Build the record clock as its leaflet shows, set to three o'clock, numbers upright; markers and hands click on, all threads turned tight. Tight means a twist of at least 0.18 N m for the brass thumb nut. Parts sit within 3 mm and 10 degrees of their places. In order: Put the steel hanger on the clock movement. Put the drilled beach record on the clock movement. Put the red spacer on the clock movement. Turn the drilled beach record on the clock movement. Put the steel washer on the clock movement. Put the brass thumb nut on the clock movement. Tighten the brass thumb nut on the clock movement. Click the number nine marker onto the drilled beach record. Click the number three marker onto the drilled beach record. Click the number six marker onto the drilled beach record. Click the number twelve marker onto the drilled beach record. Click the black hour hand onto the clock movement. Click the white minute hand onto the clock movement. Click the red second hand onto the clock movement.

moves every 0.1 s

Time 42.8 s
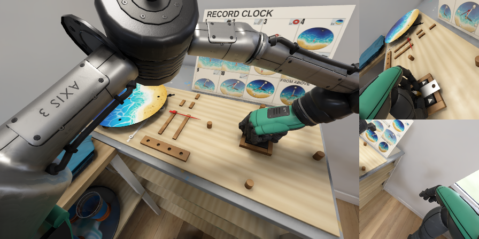C545 R624532236500600501538499592096t515488623i521606624m504606625r487607622l472604602e612556172 L545588313500600500592500460009t517472607i518437608m506457568r490460561l479460554e490513298 E523532

Lt500501500i500499500m500500502e499505503
Lt500502500
Lt500503501i500498500
Lt500503500i500496500l500501500
Lt500506501i499493500m500500501r500500501l500501501
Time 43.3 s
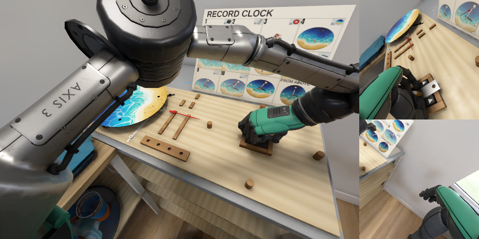C545 R624532236500600501538499592096t515488623i521606624m504606625r487607622l472604602e612556172 L545588313500600500592500460014t517475607i518434607m506457570r490460562l478461556e489514298 E523532

Lm500500503r500500502l500500502
Lt499504499m500500503l501500502
Lm500500503r500500502
Lt500500499r500500502l500500502
Lt501498500l500500502
Li500500501r500500501
Lt500498500
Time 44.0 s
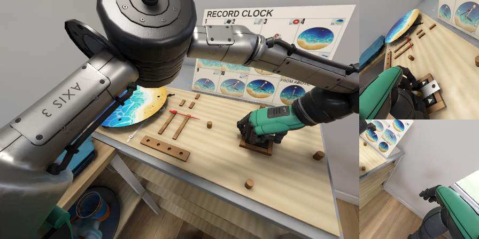C545 R624532236500600501538499592096t515488623i521606624m504606625r487607622l472604602e612556172 L545588313500600500592500460019t517478606i517430607m506457574r490460565l478461559e489514298 E523532

hold
L500501500
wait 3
R499500501500499500500
R498501504500497500500
R496502506500496500500 Li499499501
R494503508500495501500e502502507
